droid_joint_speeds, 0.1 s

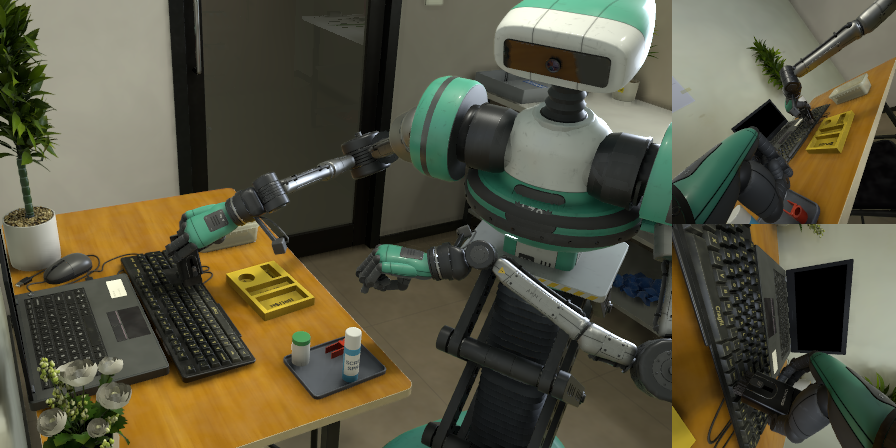R joints -35 46 40 123 8 -63 7, 357 -610 88, -9 -70 -71, 98 -19 6, 40, tips 15 18 124, 23 74 126, 6 74 125, -10 43 55, -22 42 51. L joints 43 15 -79 123 7 -48 31, 287 -229 112, 20 -49 -85, -31 79 -53, 0, tips 21 -44 80, 17 -47 124, 6 -44 74, -10 -41 66, -22 -38 60. Torso joints 203. Base. Camera 1193 248 760, -76 -46 -45, -54 84 5

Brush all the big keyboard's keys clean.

[0.61, 0.36, -0.87, 0.20, -0.33, -0.69, 0.47, 0.73, 0.000, 0.000, 0.000, 0.000, 0.000, 0.000, 0.000, 0.000, 0.000, 0.000, 0.000, 0.000, 0.000, 0.000, 0.000, 0.00, 0.00, 0.00, 0.00, 0.01, 0.00, 0.00, 1.00, 0.000, 0.000, 0.000, 0.000, 0.000, 0.000, 0.000, 0.000, 0.000, 0.000, 0.000, 0.000, 0.000, 0.000, 0.000, 0.000, 0.000, 0.000, 0.00]
